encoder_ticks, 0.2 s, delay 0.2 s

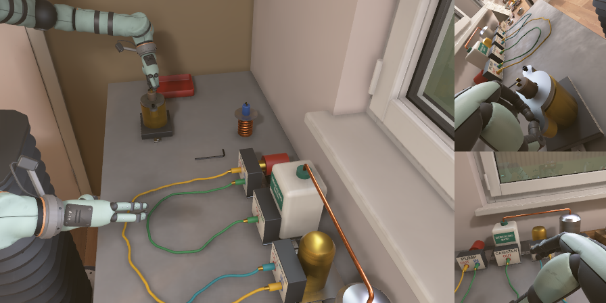R joints -14 39 1 138 50 -59 87, 382 -240 246, 36 70 -61, 89 -45 2, 81, tips 13 -10 103, 18 89 104, 3 90 105. L joints 29 58 -28 68 125 -83 -56, 464 395 112, -1 1 -100, -30 95 1, 0, tips 16 -31 90, 15 -48 92, 5 -38 53. Torso joints 310. Base. Camera 473 -740 751, 16 76 -63, 98 -20 1
1894,2490,2059,3616,2616,1378,3043,81,13,-10,103,18,89,104,3,90,105,2379,2713,1728,2824,3471,1107,1413,0,16,-31,90,15,-48,92,5,-38,53,310,0,0,2048

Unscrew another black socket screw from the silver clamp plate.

1896,2489,2058,3616,2615,1375,3044,81,13,-10,103,18,89,104,3,90,105,2221,2801,1736,3115,2953,1508,2155,0,17,-44,82,19,-33,82,5,-38,53,310,0,0,2048
